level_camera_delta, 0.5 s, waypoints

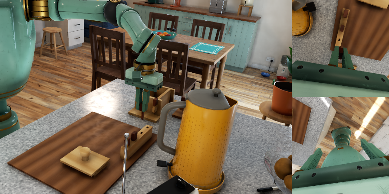R -611 121 815, 0 100 1, -98 0 -22, 110. L 20 418 822, 1 100 -1, -88 2 48, 11. Base. Camera 568, 3 42 91, 100 -8 0

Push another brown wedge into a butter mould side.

R500500501500500500500 L486487699502498501489 B500500500
